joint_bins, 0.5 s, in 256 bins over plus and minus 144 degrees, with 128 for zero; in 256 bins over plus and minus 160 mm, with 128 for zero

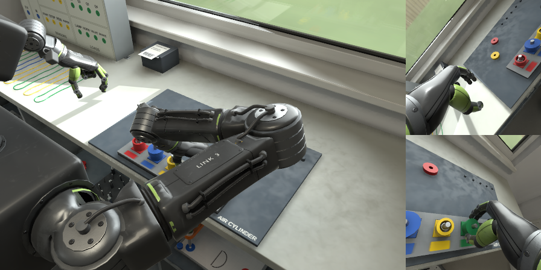R joints 99 22 -109 124 60 -96 130, 408 -71 61, -1 0 -100, 90 -44 -1, 40, tips 14 19 124, 25 72 125, 6 77 126, -10 43 56, -22 42 50. L joints 76 86 -65 125 84 -66 21, 408 320 158, -1 0 -100, -94 34 1, 55, tips 15 -12 124, 24 -82 126, 6 -82 125, -10 -40 66, -21 -39 60. Torso joints 396. Base. Camera -62 -485 709, 59 48 -65, 61 -79 -2

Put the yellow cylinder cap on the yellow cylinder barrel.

133 132 132 130 132 128 122 157 129 121 128 127 137 128 128 134 127 128 126 134 128 127 132 131 120 124 124 127 127 126 155 128 128 128 128 128 128 128 128 128 128 128 128 128 128 128 129 128 128 128
